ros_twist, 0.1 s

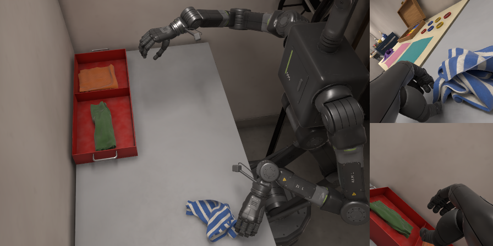R 557 -278 277, 54 20 -82, 77 28 57, 39, tips 15 20 124, 21 75 125, 4 74 125, -13 75 122, -27 77 109. L 313 373 24, 15 21 -97, -55 -79 -26, 26, tips 15 -26 124, 21 -67 125, 4 -67 125, -12 -69 122, -27 -70 109. Base. Camera 585 825 1234, -9 -61 -79, -99 15 0

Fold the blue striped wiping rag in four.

right_twist: {linear: {x: 0.000, y: 0.000, z: 0.000}, angular: {x: 0.00, y: 0.00, z: 0.00}}
right_gripper: {position: 0.040}
right_thumb: {thumb_x: 0.000, thumb_y: 0.000, thumb_z: 0.000}
right_index: {index_x: 0.000, index_y: 0.000, index_z: 0.000}
right_middle: {middle_x: 0.000, middle_y: 0.000, middle_z: 0.000}
right_ring: {ring_x: 0.000, ring_y: 0.000, ring_z: 0.000}
right_little: {little_x: 0.000, little_y: 0.000, little_z: 0.000}
left_twist: {linear: {x: 0.000, y: 0.000, z: 0.000}, angular: {x: 0.00, y: 0.00, z: 0.00}}
left_gripper: {position: 0.021}
left_thumb: {thumb_x: -0.002, thumb_y: -0.049, thumb_z: 0.006}
left_index: {index_x: 0.000, index_y: 0.041, index_z: 0.000}
left_middle: {middle_x: 0.000, middle_y: 0.039, middle_z: 0.000}
left_ring: {ring_x: 0.000, ring_y: 0.050, ring_z: 0.000}
left_little: {little_x: -0.001, little_y: 0.049, little_z: 0.000}
cmd_vel: {linear: {x: 0.000, y: 0.000}, angular: {z: 0.00}}
